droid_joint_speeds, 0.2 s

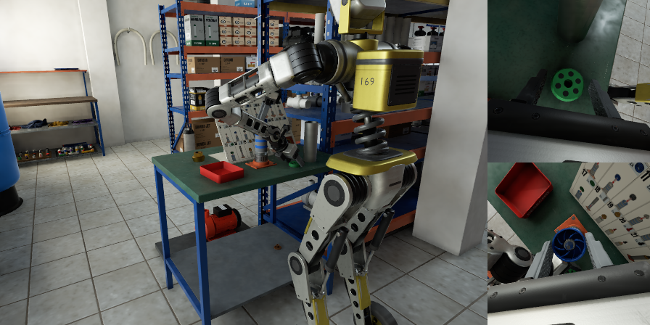R joints 79 10 -82 91 -106 77 17, 443 90 208, 15 31 -94, 89 -45 0, 52. L joints 64 35 -112 105 -128 18 5, 343 -18 19, 10 -70 -70, -99 -15 0, 68. Torso joints 434. Base. Camera -651 853 426, 81 -50 -30, -53 -85 -2

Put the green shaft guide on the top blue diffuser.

[0.00, 0.00, 0.00, 0.00, 0.00, 0.00, 0.00, 0.56, 0.07, -0.03, -0.08, -0.02, 0.09, -0.06, -0.06, 0.56, 0.000, 0.000, 0.000, 0.00]
